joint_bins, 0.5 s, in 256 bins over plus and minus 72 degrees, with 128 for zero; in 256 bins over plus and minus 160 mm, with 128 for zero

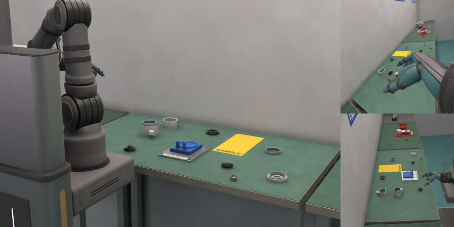R joints -76 -2 -10 124 117 -83 16, 363 204 259, 85 14 -51, 12 -99 -7, 45, tips 13 0 105, 13 79 106, 5 36 62. Torso joints 503. Base. Camera -1007 -917 598, 83 49 -27, 51 -86 0

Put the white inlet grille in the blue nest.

148 113 111 145 115 152 112 156 128 128 128 128 128 128 128 128 128 128 128 128 128
